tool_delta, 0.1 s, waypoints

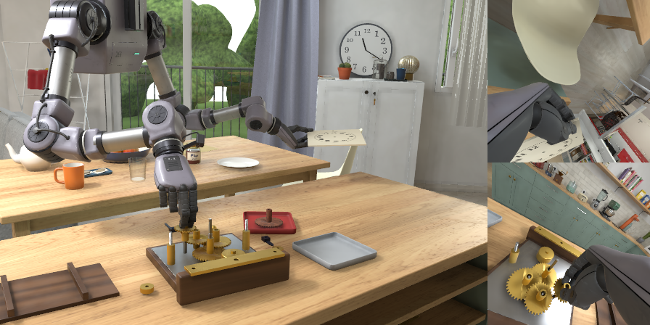R -112 353 953, 4 100 -2, 36 -3 -93, 6, tips 15 36 124, 21 58 125, 5 57 125, -12 43 56, -28 40 51. L 251 303 1764, 94 -22 25, -21 -97 -6, 0, tips 15 -40 124, 21 -52 125, 5 -53 125, -11 -54 121, -30 -54 108. Base. Camera 1301, 1 23 97, 100 -2 0

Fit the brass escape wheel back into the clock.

R499499511499500499494t502512496i499492497m500494497r500500500l501499502 L500501500499500499501t511452465i497529483m500513493r500507497l498502500 B500500500
